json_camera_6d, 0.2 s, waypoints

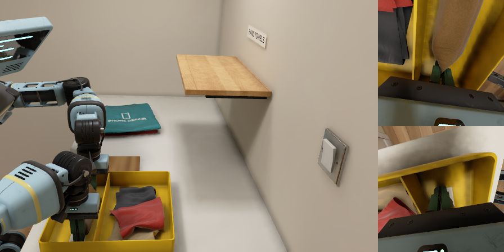R -288 289 899, -6 91 41, -99 -1 -12, 5. L -309 205 1088, -6 91 41, -99 -2 -12, 6. Base. Camera 661, 5 -92 -40
{"right": {"position": [-0.288, 0.289, 0.899], "rotation": [0.104, 0.417, -0.903, -0.993, -0.007, -0.118], "gripper": 0.005}, "left": {"position": [-0.309, 0.205, 1.088], "rotation": [0.098, 0.414, -0.905, -0.993, -0.017, -0.116], "gripper": 0.006}, "base": [0.000, 0.000, 0.000]}

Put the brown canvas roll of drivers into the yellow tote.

{"right": {"position": [-0.289, 0.288, 0.899], "rotation": [0.104, 0.417, -0.903, -0.993, -0.006, -0.117], "gripper": 0.000}, "left": {"position": [-0.309, 0.205, 1.088], "rotation": [0.101, 0.412, -0.905, -0.993, -0.012, -0.116], "gripper": 0.005}, "base": [0.001, 0.000, 0.000]}
